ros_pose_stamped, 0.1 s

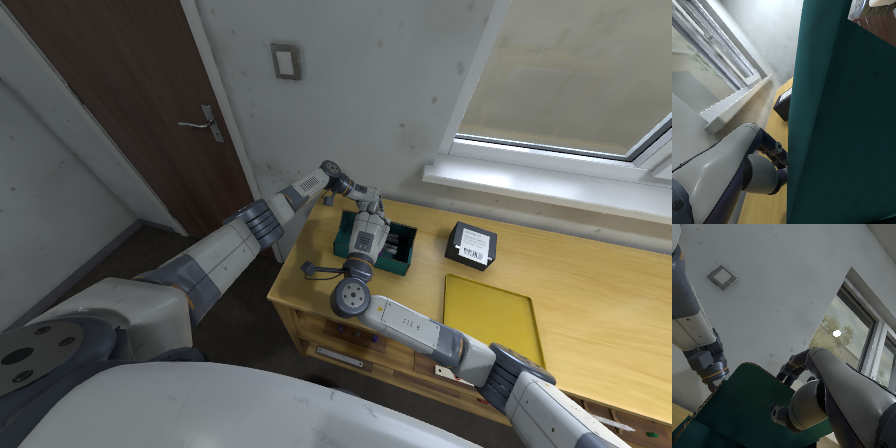R 524 54 207, 89 -4 -46, 46 -2 89, 32, tips 15 24 125, 24 70 125, 6 71 126, -10 40 66, -21 39 60. L 676 48 53, 3 -37 -93, -9 92 -37, 0, tips 15 -41 124, 24 -50 126, 6 -50 125, -10 -41 60, -21 -40 55. Base. Camera 125 22 629, 63 19 -75, 29 -96 0
right_pose: {position: {x: 0.5237, y: 0.0536, z: 0.2072}, orientation: {x: 0.618, y: 0.591, z: 0.357, w: 0.376}}
right_gripper: {position: 0.0320}
right_thumb: {thumb_x: 0.0151, thumb_y: 0.0236, thumb_z: 0.1246}
right_index: {index_x: 0.0237, index_y: 0.0704, index_z: 0.1252}
right_middle: {middle_x: 0.0060, middle_y: 0.0707, middle_z: 0.1257}
right_ring: {ring_x: -0.0097, ring_y: 0.0399, ring_z: 0.0657}
right_little: {little_x: -0.0215, little_y: 0.0389, little_z: 0.0596}
left_pose: {position: {x: 0.6765, y: 0.0475, z: 0.0527}, orientation: {x: -0.046, y: 0.981, z: -0.190, w: 0.005}}
left_gripper: {position: 0.0000}
left_thumb: {thumb_x: 0.0149, thumb_y: -0.0413, thumb_z: 0.1241}
left_index: {index_x: 0.0235, index_y: -0.0503, index_z: 0.1256}
left_middle: {middle_x: 0.0064, middle_y: -0.0503, middle_z: 0.1251}
left_ring: {ring_x: -0.0098, ring_y: -0.0410, ring_z: 0.0604}
left_little: {little_x: -0.0212, little_y: -0.0400, little_z: 0.0549}
base: {forward: 0.0000, left: 0.0000, turn_left: 0.000}

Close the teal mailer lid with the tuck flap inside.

right_pose: {position: {x: 0.5236, y: 0.0538, z: 0.2072}, orientation: {x: 0.618, y: 0.591, z: 0.357, w: 0.376}}
right_gripper: {position: 0.0213}
right_thumb: {thumb_x: 0.0151, thumb_y: 0.0296, thumb_z: 0.1246}
right_index: {index_x: 0.0237, index_y: 0.0664, index_z: 0.1252}
right_middle: {middle_x: 0.0060, middle_y: 0.0647, middle_z: 0.1258}
right_ring: {ring_x: -0.0098, ring_y: 0.0400, ring_z: 0.0655}
right_little: {little_x: -0.0207, little_y: 0.0388, little_z: 0.0594}
left_pose: {position: {x: 0.6766, y: 0.0480, z: 0.0528}, orientation: {x: -0.046, y: 0.981, z: -0.190, w: 0.005}}
left_gripper: {position: 0.0003}
left_thumb: {thumb_x: 0.0152, thumb_y: -0.0446, thumb_z: 0.1235}
left_index: {index_x: 0.0231, index_y: -0.0487, index_z: 0.1251}
left_middle: {middle_x: 0.0063, middle_y: -0.0488, middle_z: 0.1245}
left_ring: {ring_x: -0.0100, ring_y: -0.0402, ring_z: 0.0607}
left_little: {little_x: -0.0216, little_y: -0.0397, little_z: 0.0552}
